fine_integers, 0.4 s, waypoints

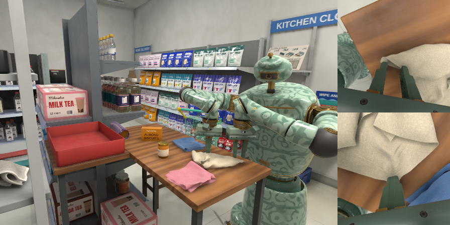R 530 -82 13, 1 0 -100, 72 -70 1, 0. L 493 60 32, 1 1 -100, 83 -55 1, 25. Base. Camera 1204 544 374, -57 -80 -20, -82 58 2
52999,-8239,1331,28886,12172,69,0,49310,5967,3202,-27667,-14847,-234,2537,0,0,0

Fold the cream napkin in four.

52981,-8292,962,28880,12168,19,0,49044,5734,2138,-28574,-13026,-197,2537,-3,22,0
